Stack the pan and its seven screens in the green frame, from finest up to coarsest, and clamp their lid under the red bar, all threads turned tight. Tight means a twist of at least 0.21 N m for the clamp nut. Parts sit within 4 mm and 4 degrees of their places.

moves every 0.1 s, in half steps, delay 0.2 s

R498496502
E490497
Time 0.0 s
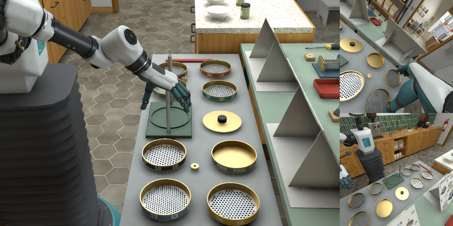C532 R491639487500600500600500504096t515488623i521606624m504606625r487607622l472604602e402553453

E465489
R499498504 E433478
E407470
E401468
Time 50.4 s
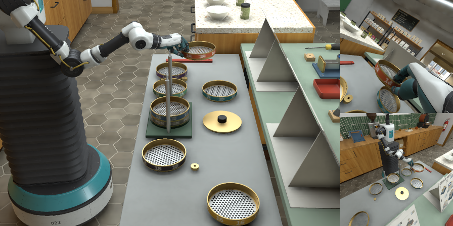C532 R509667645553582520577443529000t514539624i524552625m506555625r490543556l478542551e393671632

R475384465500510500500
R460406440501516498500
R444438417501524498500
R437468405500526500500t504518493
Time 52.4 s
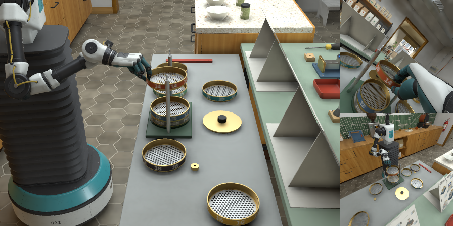C532 R473670585555583489581444484000t515539624i524553625m506555625r490543556l478542551e352671580

R499534502
hold
hold
hold
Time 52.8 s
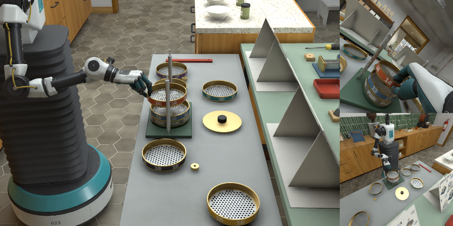C532 R472685585555583489581444484000t515539624i524553625m506555625r490543556l478542551e348676587

hold
hold
R502496501
hold
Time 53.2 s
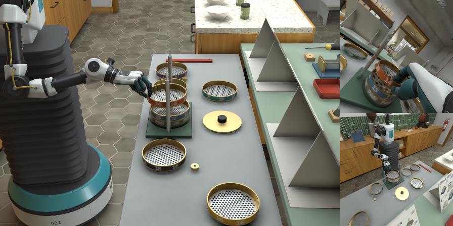C532 R472686585555583489581444484000t515539624i524553625m506555625r490543556l478542551e348676587

hold
hold
R511512501499502486500
R521528501496502476500
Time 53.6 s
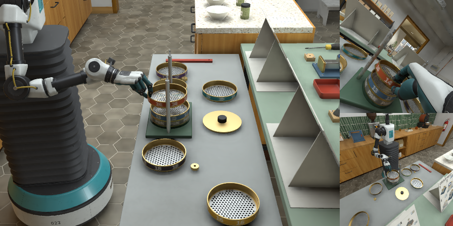C532 R473686585555583489581444484000t515539624i524553625m506555625r490543556l478542551e348676587

R517540504
R506534507498498492500
R493518504
R486506503500500500500
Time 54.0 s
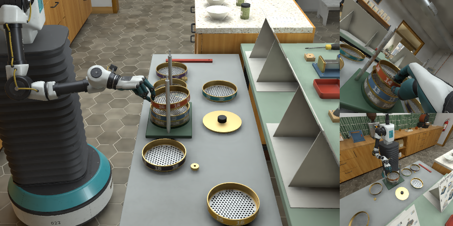C532 R476691585563577487575436484000t515539624i524553625m506555625r490543556l478542551e348678591

R490498501501502506500
R496496501503500514500
R502494501502500518500
R503496503502500518500
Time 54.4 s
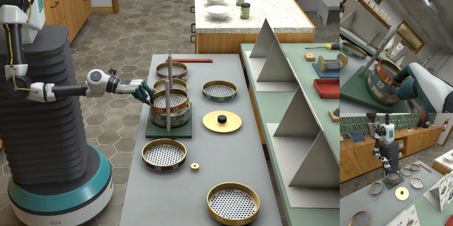C532 R475694585563577488575436484000t515539624i524553625m506555625r490543556l478542551e347678591

R503496503501500514500
R501494504501498510500
R500496502
R502496501
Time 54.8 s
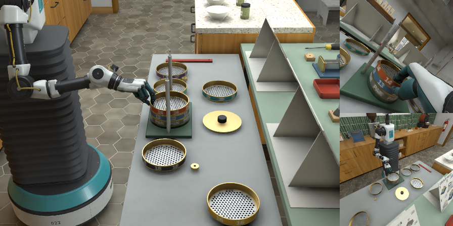C532 R475694585553584489583446483000t515539624i524553625m506555625r490543556l478542551e350678592

hold
hold
hold
hold
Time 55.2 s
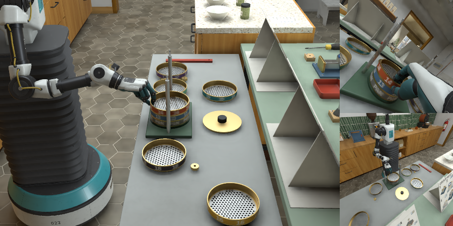C532 R475694585551586490584448484000t515539624i524553625m506554625r490543556l478542551e351678592

hold
R500498502
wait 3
Rt501509497i499495498m500495497
R499494502t500499500i500499500m500499500
Rt500498500i500502500m500502500
Rt500496500i500504500m500504500
Rt500491500i501511500m500510500r500499502l500499501
Rt500490500i500511500r500498505l501498505
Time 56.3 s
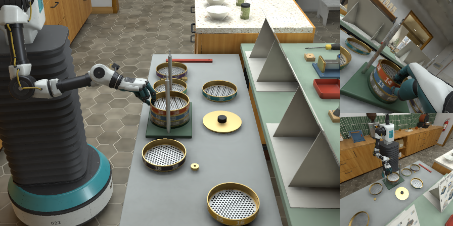C532 R475694585551586490584448484003t515537624i524554625m506555625r490543556l478542551e351678592

Rt500494500i500507500r500499504l500499504
Rt500499500i499502500r500497504l501498504
Rr500498504l500499504
R500480502l501499504
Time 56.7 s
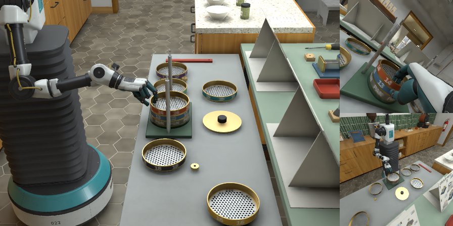C532 R475694585551585490584448484023t515527624i524565625m506565625r490542560l478540554e351678592

R501446504r500500502
R501436520500492500500r500500502
R500460549500476500500
R498494575501464498500
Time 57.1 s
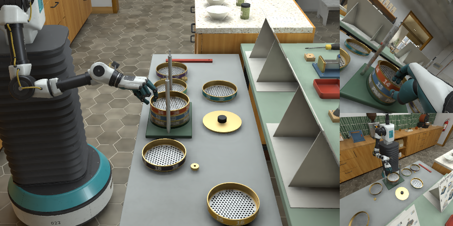C532 R475692585551585490584448484022t515528624i524565625m506565625r490540564l479539558e352677590

R499512585501458496500r500501501
R499522587501456496500
R499524587501456496500
R501526586501456498500
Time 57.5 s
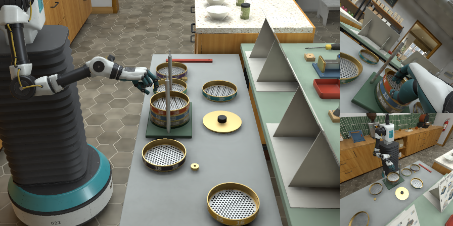C532 R475687597553585500585447500022t515528624i524565625m506565625r490540566l479539559e352678592

R501526586501456498500
R501528586501456498500
R499526587501456498500
R500520572501464498500
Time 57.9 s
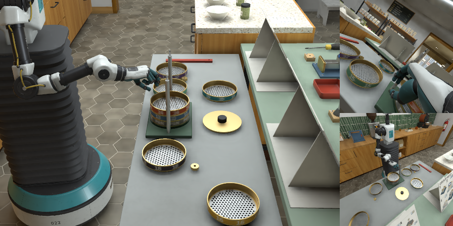C532 R476691612553584514581445521022t515528624i524565625m506565625r490540566l479539559e354680598

R499510546501476498500
R499504521
hold
hold
